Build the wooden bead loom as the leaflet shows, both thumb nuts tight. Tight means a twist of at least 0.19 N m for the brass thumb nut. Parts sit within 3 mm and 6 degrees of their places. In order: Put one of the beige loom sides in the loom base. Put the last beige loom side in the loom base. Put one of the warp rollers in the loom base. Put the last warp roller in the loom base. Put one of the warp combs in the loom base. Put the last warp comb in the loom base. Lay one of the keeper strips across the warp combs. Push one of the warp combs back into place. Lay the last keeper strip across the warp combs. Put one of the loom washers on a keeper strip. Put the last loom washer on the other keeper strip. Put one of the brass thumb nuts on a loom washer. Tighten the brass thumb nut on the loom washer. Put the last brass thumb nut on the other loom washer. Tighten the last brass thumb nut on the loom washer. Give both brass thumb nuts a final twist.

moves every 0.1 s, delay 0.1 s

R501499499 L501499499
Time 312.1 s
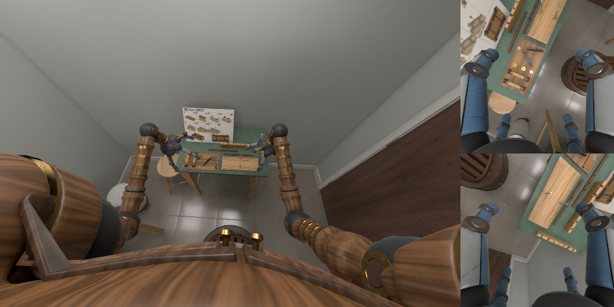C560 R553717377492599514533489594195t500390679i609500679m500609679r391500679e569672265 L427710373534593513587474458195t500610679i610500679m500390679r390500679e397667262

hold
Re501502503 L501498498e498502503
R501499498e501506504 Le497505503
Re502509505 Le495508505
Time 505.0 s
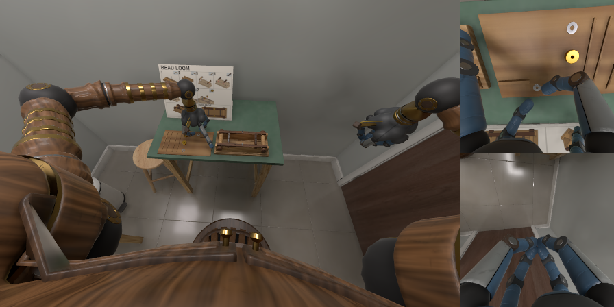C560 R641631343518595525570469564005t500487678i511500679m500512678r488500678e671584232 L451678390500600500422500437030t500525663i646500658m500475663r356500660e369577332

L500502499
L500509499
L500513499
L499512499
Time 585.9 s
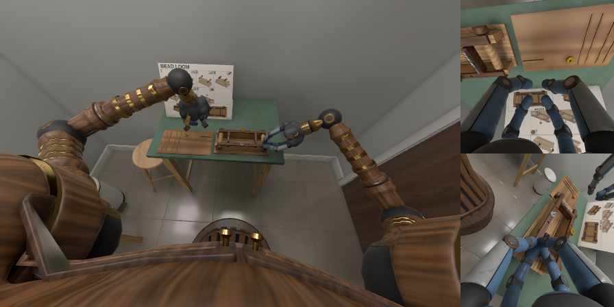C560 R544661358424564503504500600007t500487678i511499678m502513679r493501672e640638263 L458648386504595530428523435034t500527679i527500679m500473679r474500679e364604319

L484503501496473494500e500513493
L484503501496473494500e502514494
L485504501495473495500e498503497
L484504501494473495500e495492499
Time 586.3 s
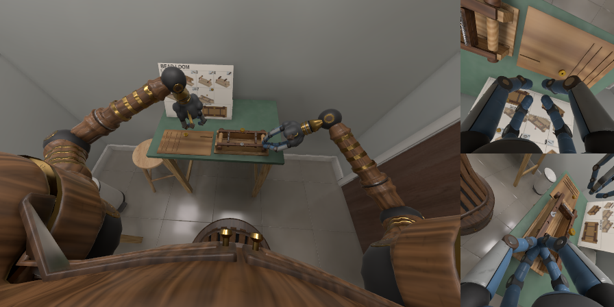C560 R544661358424564503505500600007t500487678i511499678m502513679r494501672e641638263 L451650386502597525464524410034t500527679i527500679m500473679r474500679e364608316

L483505502494473496500e496494499
L483506501494473496500e495490500
L483507501493473496500e496493500
R499502499 L483508502492474497500e497493501
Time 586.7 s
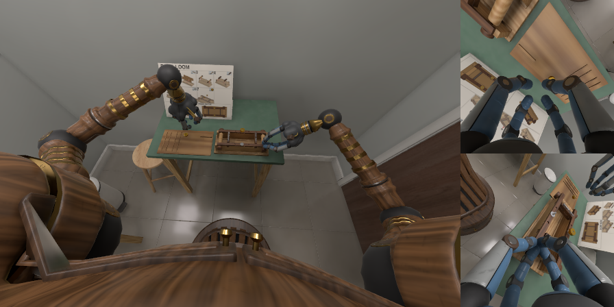C560 R544661358424564503504500600007t500487678i511499678m502513679r493501672e640639263 L444653387500599516506516401034t500527679i527500679m500473679r474500679e361605315

L484510502492474497500e497490502
L484512502493473498500e499496501
L486515501494474499500
L488518500495476499500
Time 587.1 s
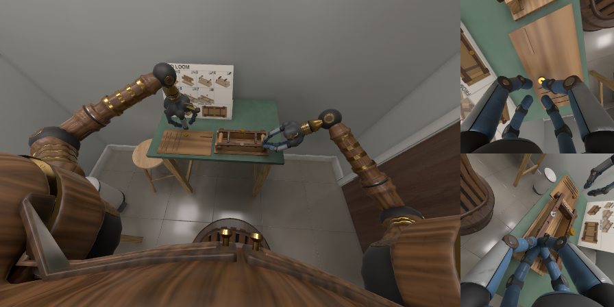C560 R544661358424564503505500600007t500487678i511499678m502513679r494500672e640638263 L437658388500600505546504411034t500527679i527500679m500473679r474500679e361604314

L491517500497479500500
L495516500498484500500
L498514499500490500500
L500512499500495500500
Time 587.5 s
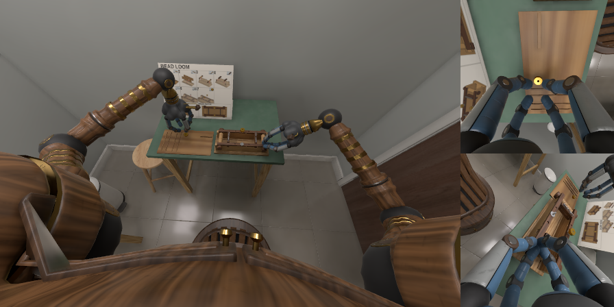C560 R545661358424565503505500600007t500487678i511499678m502513679r494500672e641638263 L433666388501600500569499428034t500527679i527500679m500473679r474500679e362611312

L500508499
L500505499
L500502499
L500501499
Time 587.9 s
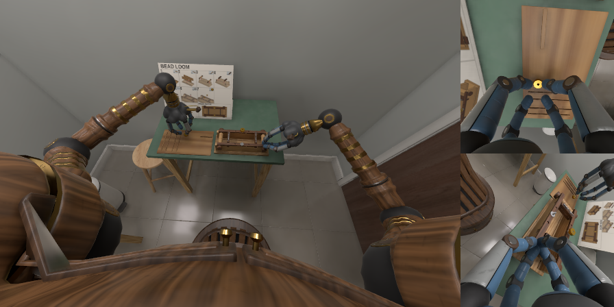C560 R544661358424565503504500600007t500487678i511499678m502513679r494500672e641638263 L433669388500600500571499430034t500527679i527500679m500473679r474500679e363612312

Le500497502
hold
hold
hold
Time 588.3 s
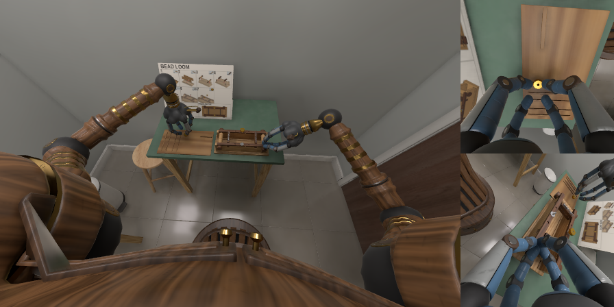C560 R544661358424565503504500600007t500487678i511499678m502513679r494500672e641638263 L433670388500600500571499430034t500527679i527500679m500473679r474500679e363612312

hold
hold
L501499500
hold
L501500499
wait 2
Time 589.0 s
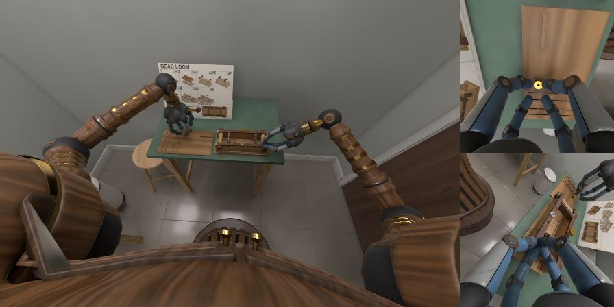C560 R544661358424565503504500600007t500487678i511499678m502513679r494500672e641638263 L434670388500600500571499430034t500527679i527500679m500473679r474500679e363612312

L500508498501499500500
L501517497
L501518498
L500513499500500501500
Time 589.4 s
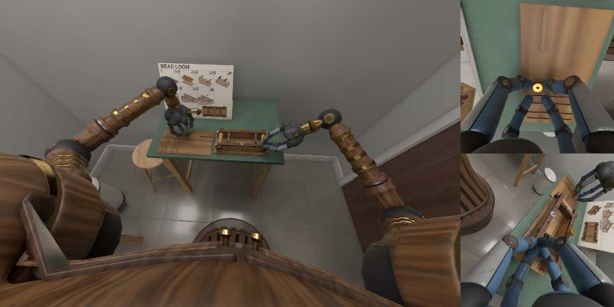C560 R545661358424565503504500600007t500487678i511499678m502513679r494500672e641638263 L434675387501600500572500430034t500527679i527500679m500473679r474500679e363615310

L500506499
L500501499
hold
hold
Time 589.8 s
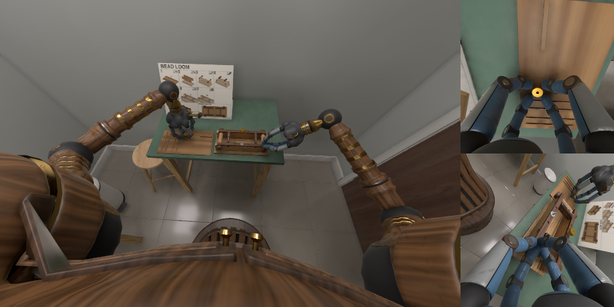C560 R544661358424565503504500600007t500487678i511499678m502513679r494500672e641638263 L434677387500600500572500430034t500527679i527500679m500473679r474500679e364616310

Lt500497500i497500500m500503500r504500500
Lt500491500i491500500m500509500r506500500
Lt500494500i492500500m500506500r506500500
Lt500494499i494500499m500506499r507500499
Lt500497498i497500498m500504498r504500498
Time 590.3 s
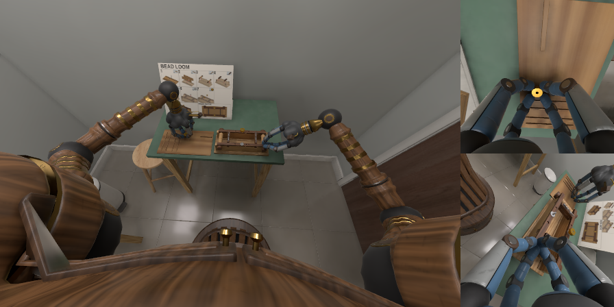C560 R544661358424565503504500600007t500487678i511499678m502513679r494500672e640638263 L434677387500600500572500430022t500521680i521500680m500478680r479500680e364616310

Lt500495497i493500496m500508496r508500496
Lt500492496i489500494m500513493r511500493
Lt500492496i488500494m500514493r512500493
L500498499t500492496
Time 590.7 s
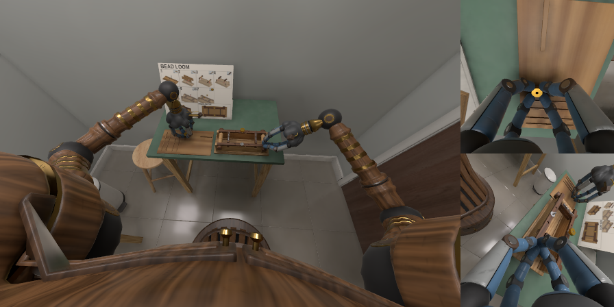C560 R544661358424565503504500600007t500487678i511499678m502513679r494500672e641638263 L434677387500600500572500430020t500519679i520500679m500480679r480500679e364616310

L500490499
L501479499501499500500i488499494m500512494e498489506
L506465497504499500500e496485506
L512454494507498500500e496486505
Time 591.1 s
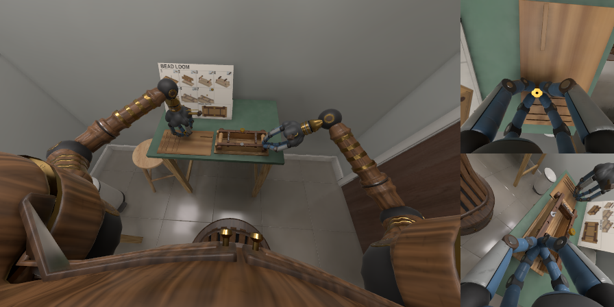C560 R545661358424565503504500600007t500487678i511499678m502513679r494500672e641638263 L434671387500600502572501431020t500519679i520500679m500480679r480500679e362612311

Rm499494498 L524452489513497499500e497492502
L536456484517496498500e501497503
L546465481516495497500e503487512
L553474480511495496500e510484522
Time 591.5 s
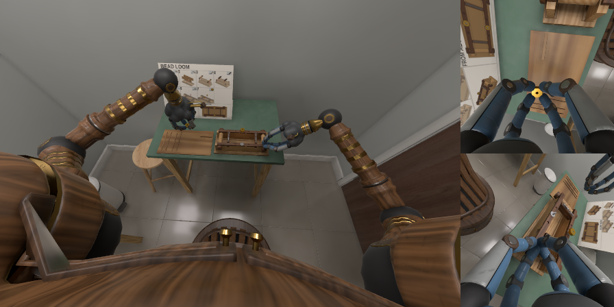C560 R545661358424565503504500600007t500487678i511499678m502513679r493500672e641638263 L447651383501597523576514437020t500519679i520500679m500480679r480500679e362607313

L556482480505496494500e523496527
L558487480501496494500e528493532
L558491479498495495500e532485537
L559494479495496495500e540492536
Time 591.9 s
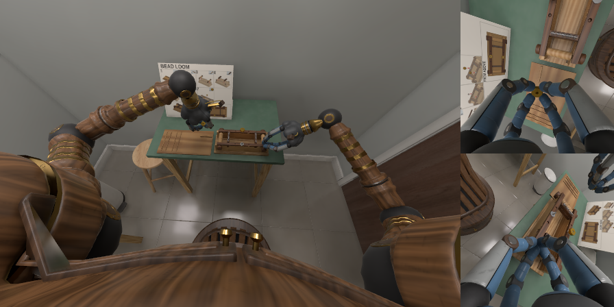C560 R544661358424565503504500600007t500487678i511499678m501513679r494500672e640638263 L472643374506595530582513444020t500519679i520500679m500480679r480500679e373602328

L559498480490496498500e547485540
L558501481485496501500e555479542
L556503482484496503500e559474539
Rm499494497 L552506483485496504500e558476532
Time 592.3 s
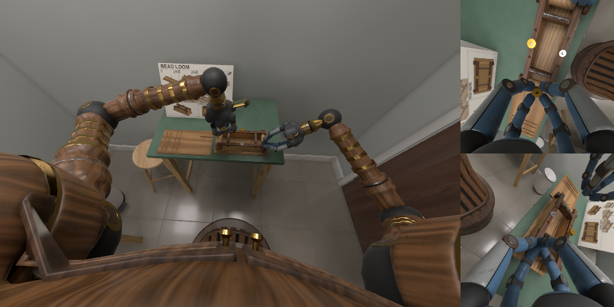C560 R544661358424564503504500600007t500487678i511499678m502513679r494500672e640638263 L498643365505599514585503448020t500519679i520500679m500480679r480500679e396594345

L541510486490498503500e546492519
L528515489495499502500e532505509
L514515494498499500500e517508503
L503513498
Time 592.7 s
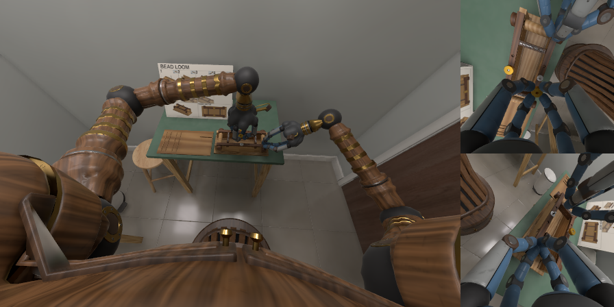C560 R544661358424564503504500600007t500487678i511499678m502513679r494500672e640639263 L514649360499600501587501451020t500519679i520500679m500480679r480500679e411593351

L499509499500500499500
L499505499
L499502500
L499501500
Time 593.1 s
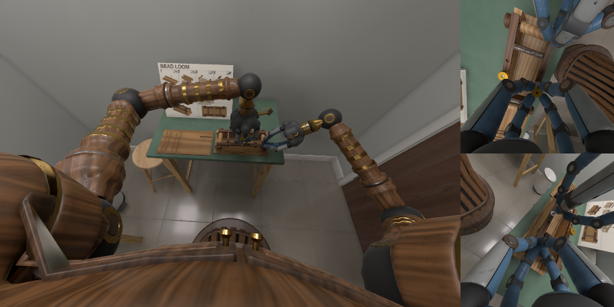C560 R544661358424564503504500600007t500487678i511499678m501513679r493500672e640638263 L514652359500600500587501451020t500519679i520500679m500480679r480500679e411594351

Lr511501495
hold
hold
hold
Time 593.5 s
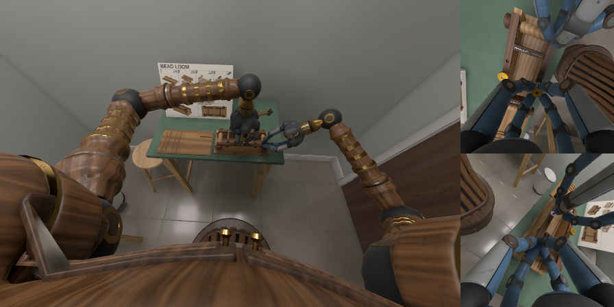C560 R544661358424564503504500600007t500487678i511499678m501513679r493500672e640638263 L514653360500600500587500451020t500519679i520500679m500480679r480500679e411595351

L498499499
hold
L498500499
hold
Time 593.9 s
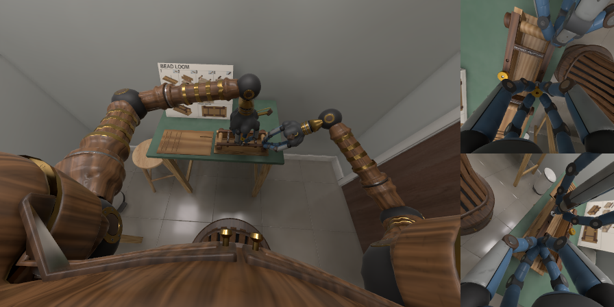C560 R544661358424564503504500600007t500487678i511499678m501513679r493500672e640638263 L514653360500600500587500451020t500519679i520500679m500480679r480500679e411595350

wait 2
L498500499
L498502499
L498504499i489500494m500513493r511499494
L498504499
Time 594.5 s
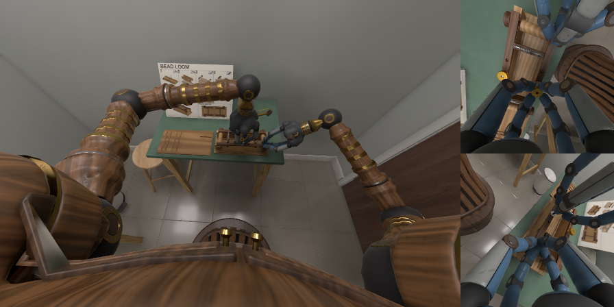C560 R544661358424564503504500600007t500487678i511499678m501513679r493500672e640638263 L514654360500600501587500451020t500519679i520500679m500480679r480500679e411595350

L498504499
L499505499
L499505499
L499505499
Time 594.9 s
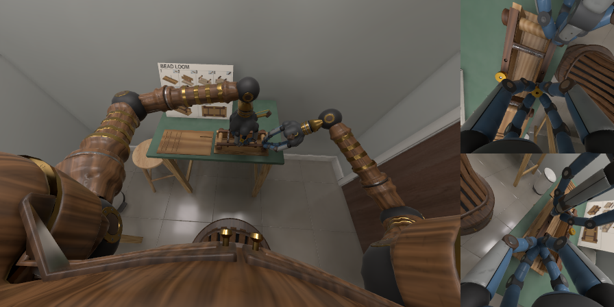C560 R544661358424564503504500600007t500486678i511499678m501513679r493500672e640638263 L513656359500600500587500451020t500519679i520500679m500480679r480500679e410597350

L499505499
L499499499
hold
hold
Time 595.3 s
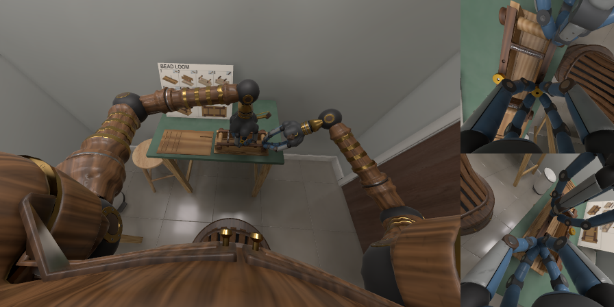C560 R544661358424564503504500600007t500486678i511499678m501513679r494500672e640638263 L514656359500600500587500451020t500519679i520501678m500480679r480500679e410597350

hold
hold
hold
L499495499
L499491499
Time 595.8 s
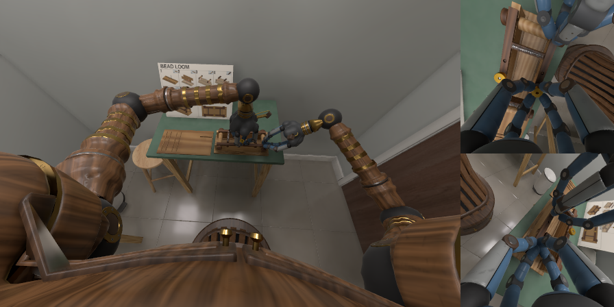C560 R544661358424564503504500600007t500486678i511499678m501513679r494500672e640638263 L513655359500600500587500451020t500519679i520501678m500480679r480500679e410597350

L499491499499501500500
L499494499
L499496500
R497502499
